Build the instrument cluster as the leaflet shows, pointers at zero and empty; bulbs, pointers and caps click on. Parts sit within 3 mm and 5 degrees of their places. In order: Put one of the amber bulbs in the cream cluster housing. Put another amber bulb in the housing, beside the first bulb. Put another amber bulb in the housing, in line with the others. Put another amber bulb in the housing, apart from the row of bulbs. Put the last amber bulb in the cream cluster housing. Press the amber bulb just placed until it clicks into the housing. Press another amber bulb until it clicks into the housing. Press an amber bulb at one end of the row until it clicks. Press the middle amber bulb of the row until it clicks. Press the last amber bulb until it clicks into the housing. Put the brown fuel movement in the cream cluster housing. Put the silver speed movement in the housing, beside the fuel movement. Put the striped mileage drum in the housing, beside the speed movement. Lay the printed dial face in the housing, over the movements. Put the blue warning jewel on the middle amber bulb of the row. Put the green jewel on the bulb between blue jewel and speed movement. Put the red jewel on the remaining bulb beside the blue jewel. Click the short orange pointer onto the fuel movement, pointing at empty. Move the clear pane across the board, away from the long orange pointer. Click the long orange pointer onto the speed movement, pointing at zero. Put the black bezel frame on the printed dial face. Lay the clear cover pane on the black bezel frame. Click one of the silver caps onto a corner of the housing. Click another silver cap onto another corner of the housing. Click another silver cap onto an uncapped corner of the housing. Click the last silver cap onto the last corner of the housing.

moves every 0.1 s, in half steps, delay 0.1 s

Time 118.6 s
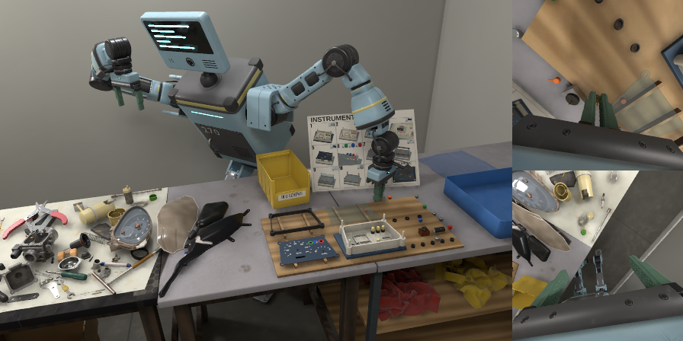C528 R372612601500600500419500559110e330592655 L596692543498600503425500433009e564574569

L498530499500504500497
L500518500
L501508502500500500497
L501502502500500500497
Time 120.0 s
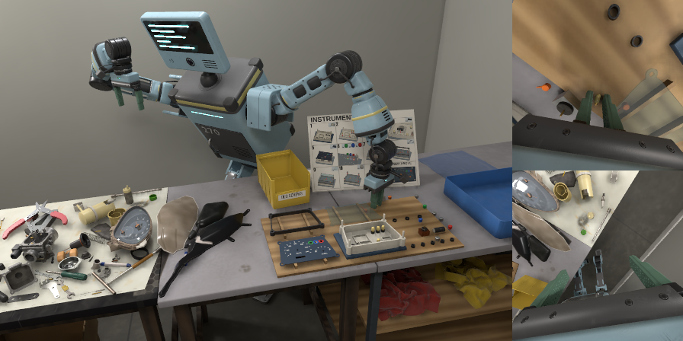C528 R372612601500600500419500559110e330592655 L595699543498600503422500437019e566578567

L500464500503486503500
L500468500507472502500
L500482500511458503500
L500494500514448506500
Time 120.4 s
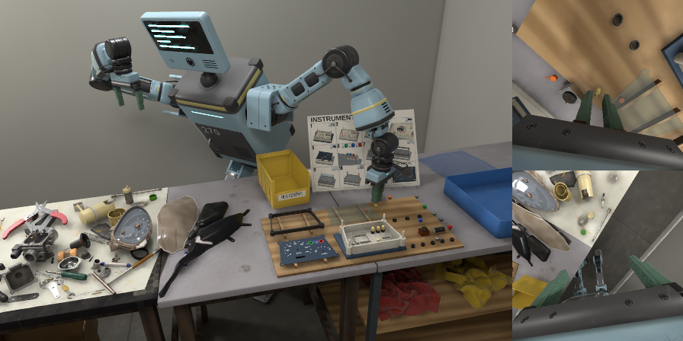C528 R372612601500600500419500559110e330592655 L594691543496600506434502425019e562574566

L500500500518442505500
L500502500520440502500
L498502501520440502500
L498500501521442500500
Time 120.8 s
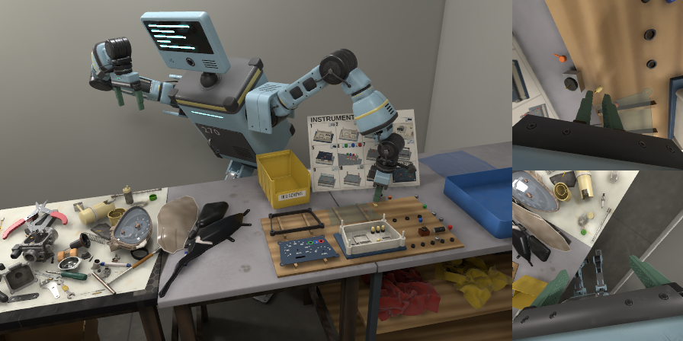C528 R372612601500600500419500559110e330592655 L594691543489598515467510406019e560577559

L498500501523442499500
L500500500524442497500
L500500500526442496500
L500500500527442494500
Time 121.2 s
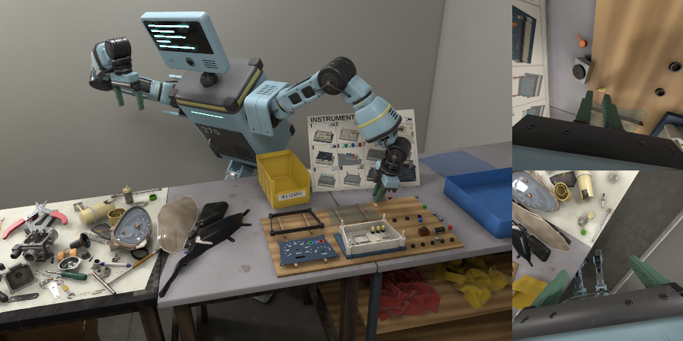C528 R372612601500600500419500559110e330592655 L594691543480595524511526404019e558583552

L498502501527442492500
L498500501529444491500
L500500500531446491500
L500500500532446488500
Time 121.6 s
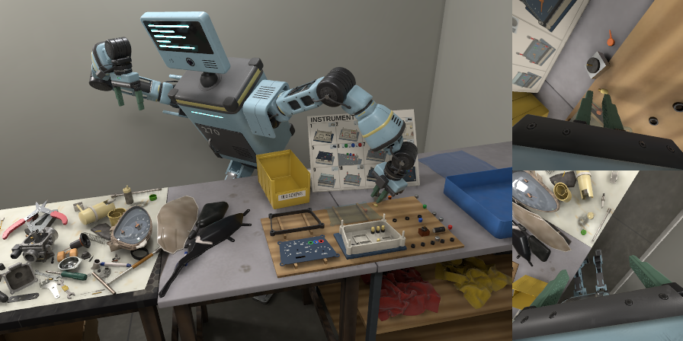C528 R372612601500600500419500559110e330592655 L593691543473590533551543426019e556590545

L498502501531446486500
L501500502533448486500
L501500502533450486500
L500500500535450483500
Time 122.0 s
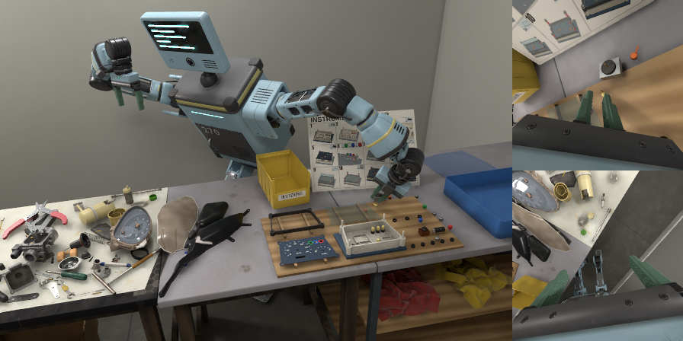C528 R372612601500600500419500559110e330592655 L593691543466584543579550465019e556598540

L498500501536450483500
L498500501538452480500
L498502501540454479500
L500502500539454478500
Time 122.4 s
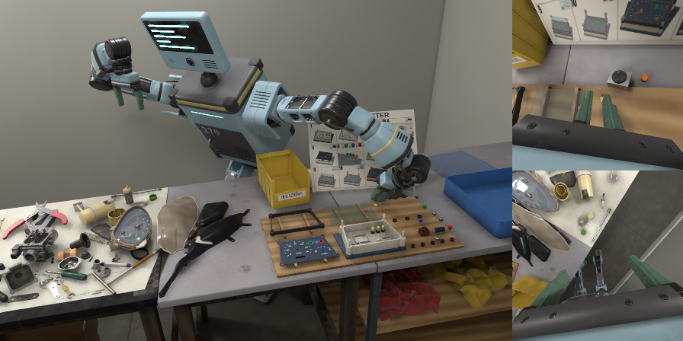C528 R372612601500600500419500559110e330592655 L593691543459576551590541511019e557606538

L501500502539456478500
L498500501537460478500
L498500501535466479500
L500500500528474483500
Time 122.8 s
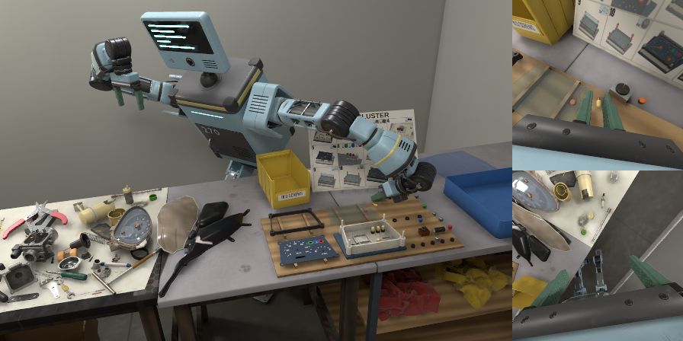C528 R372612601500600500419500559110e330592655 L593692543453566558584513553019e559616538

L500500500518484490500
L500502500509492495500
L500506500
L500506500
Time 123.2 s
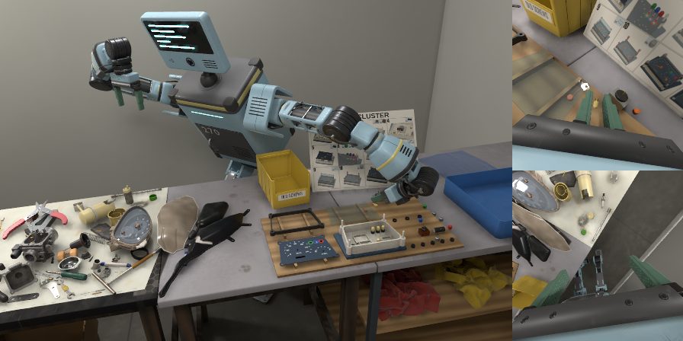C528 R372612601500600500419500559110e330592655 L593692543451562561578500563019e561618539

L500504500
hold
hold
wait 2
L500504500500508500500
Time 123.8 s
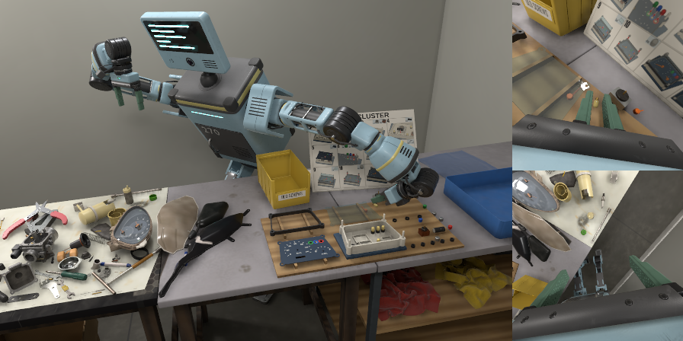C528 R372612601500600500419500559110e330592655 L593693543451562561578500562019e561619539

L502508501499516498500
L502512501
L502516499500504500500
L502518501
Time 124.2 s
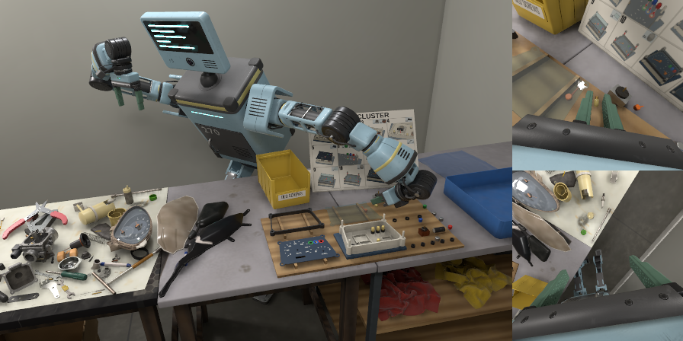C528 R372612601500600500419500559110e330592655 L593694543456563564582500557019e560618538

L500514500
L500512500
L500508500
L500504500
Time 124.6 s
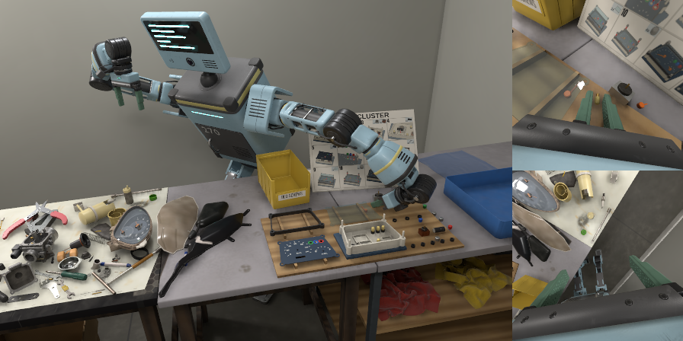C528 R372612601500600500419500559110e330592655 L593698543456563564583500556019e561621539

hold
hold
L500502500498500501492
hold
hold
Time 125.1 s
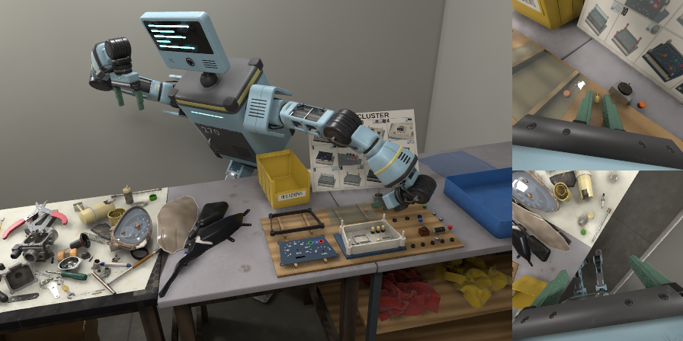C528 R372612601500600500419500559110e330592655 L593698543456563564583500556012e561621539

L499502498499500498496
hold
hold
L499498498
L499488498499500502497
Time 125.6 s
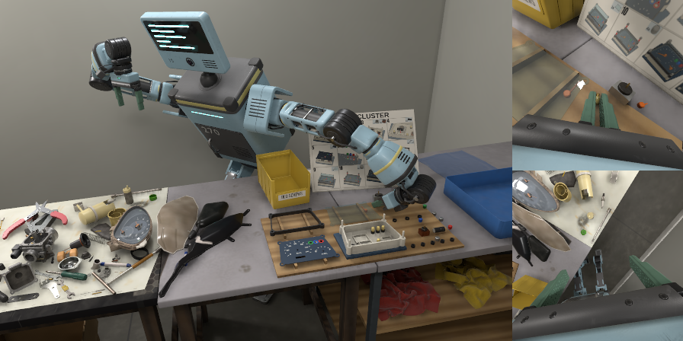C528 R372612601500600500419500559110e330592655 L593698543457563564583500556009e561621539

L495468491494504506497
L488450483485508511497
L482444470474516518497
L476452457465524528497
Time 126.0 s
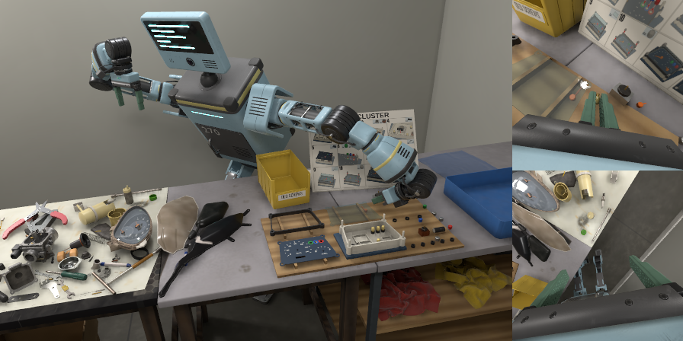C528 R372612601500600500419500559110e330592655 L592691541456565562584507553009e558615537

L473470447457528532497
L472488444454530533497
L470498442451532532497
L467500441450534528497
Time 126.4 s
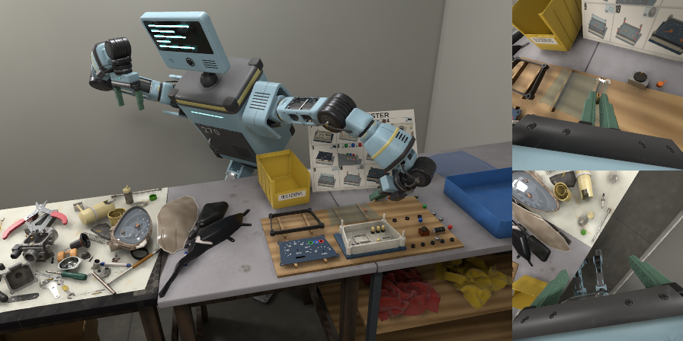C528 R372612601500600500419500559110e330592655 L586684531451572550587540528009e556606538

L467500441449534526497
L470500442449534524497
L470500442446536523497
L469500440448536520497
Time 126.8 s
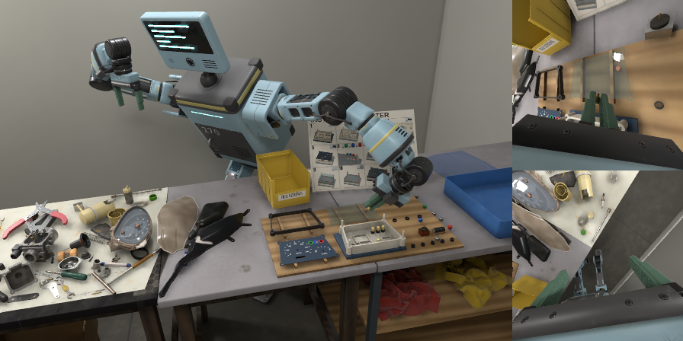C528 R372612601500600500419500559110e330592655 L578684516446578532576561479009e558601541

L469500440447536518497
L470500442446536516497
L470500442446536515497
L469500440445538511497
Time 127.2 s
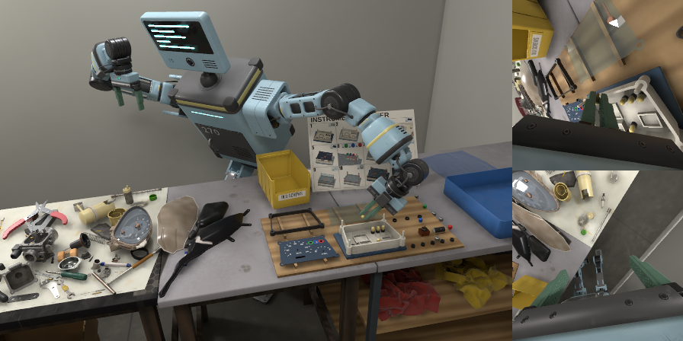C528 R372612601500600500419500559110e330592655 L572684505443580517559555441009e560599543

L470500442446536508497
L470500442445536506497
L471500446447534506497
L476500455455528503497
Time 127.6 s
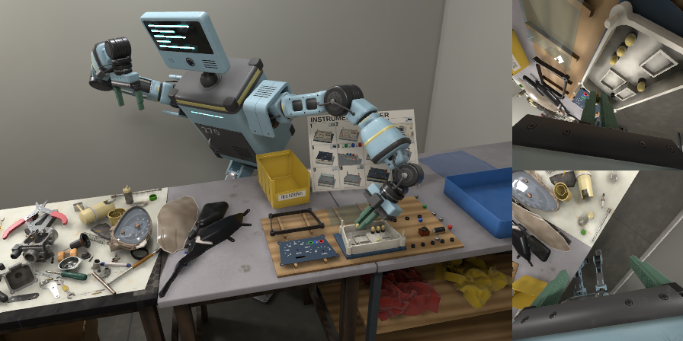C528 R372612601500600500419500559110e330592655 L565684490439579499530522407009e564600546

L483508465466520500500
L489520478479512500497
L495526489488506502497
L498526494
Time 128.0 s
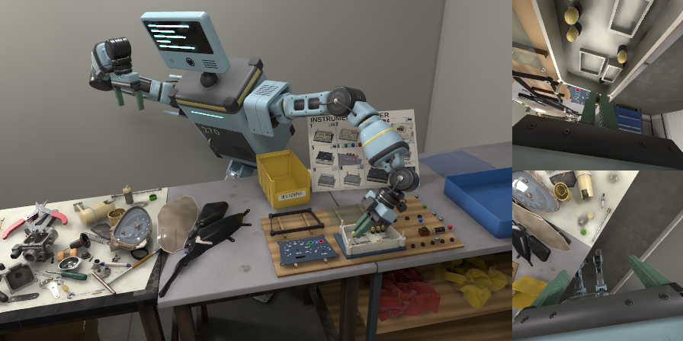C528 R372612601500600500419500559110e330592655 L561686484437577491517502401009e565603547

L499518498
L501508502
L501502502499500498500
L500500500
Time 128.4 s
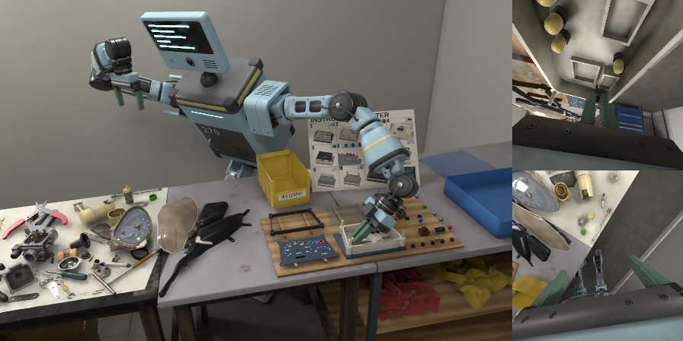C528 R372612601500600500419500559110e330592655 L561690483437577489516499401009e566606547

hold
hold
L500506500
L500510500
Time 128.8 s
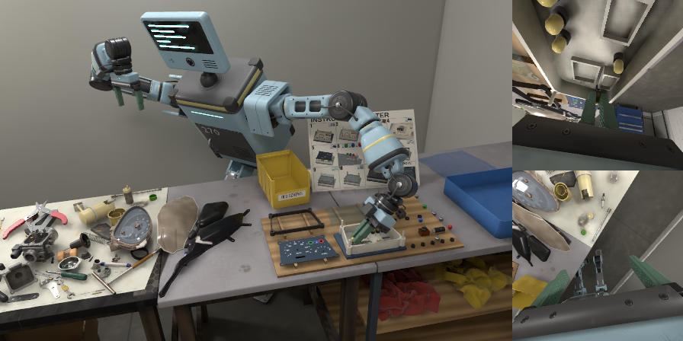C528 R372612601500600500419500559110e330592655 L561690483437577489516499401009e566606547

L502508499500500500497
L502504499500500500497
L501504502
L499502502
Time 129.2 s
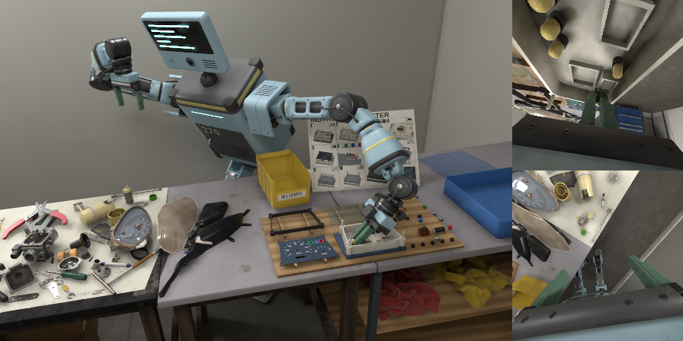C528 R372612601500600500419500559110e330592655 L561691483437577489516499401009e567607547

L498502501500500500497
L499500498500500500497
L499502498500500500497
hold
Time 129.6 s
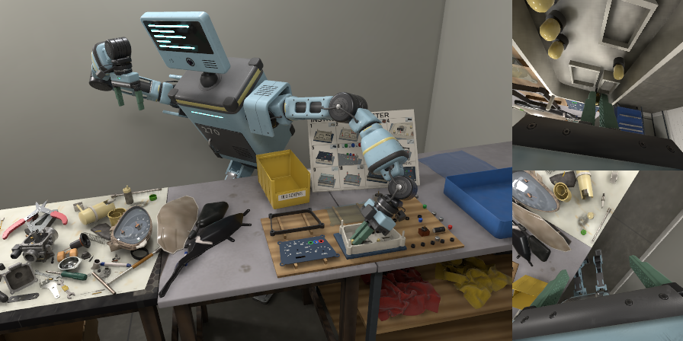C528 R372612601500600500419500559110e330592655 L561692483437577489516499401009e567607547

L502500499500500500497
L502500501500500500497
L501504502
L498504501500500500497
